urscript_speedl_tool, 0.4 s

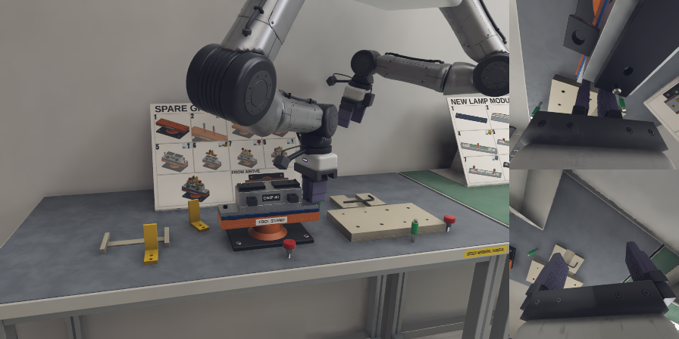R 290 183 1158, -18 97 13, 58 0 82, 94. L 137 303 821, 1 100 -1, -44 1 90, 16. Base. Camera 392, 0 28 96, 100 0 0

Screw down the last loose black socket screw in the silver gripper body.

speedl(in_tool([0.000, 0.000, 0.000, 0.00, 0.00, 0.00]), a=5) # right
rq_move(0) # right
speedl(in_tool([0.012, 0.026, 0.000, -0.01, 0.01, -2.22]), a=5) # left
rq_move(212) # left
set_base([0.000, 0.000, 0.000])
